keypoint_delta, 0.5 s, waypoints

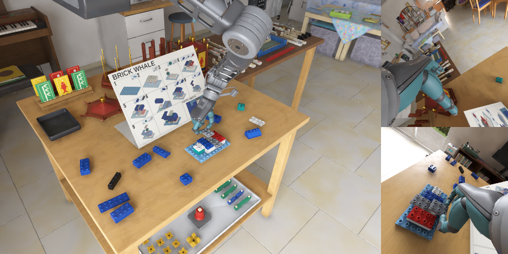R 56 702 852, 8 100 -2, -76 5 -65, 16, tips 17 25 107, 17 67 108, 7 45 65, -10 42 58. L 61 368 1211, 0 100 0, -76 0 -65, 96, tips 15 12 123, 21 -106 124, 4 -106 125, -13 -107 122. Base. Camera 747, 0 62 78, 100 0 0

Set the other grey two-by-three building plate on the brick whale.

R501505500489502490512500509t500502498i501495498m500500500r500500500 L500501500 B500500500
